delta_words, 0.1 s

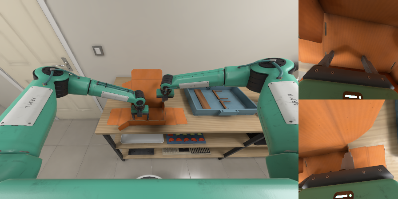R 104 533 509, 1 96 27, 100 -1 0, 0. L -61 618 411, 0 100 0, 100 0 0, 90. Base. Head 0 46. Camera 1492, 0 72 70, 100 0 0

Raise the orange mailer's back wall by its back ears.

R left 2 down 12 near 27 tipaway 4 open 1 L left 2 down 10 tipaway 0 open 1 B500500500
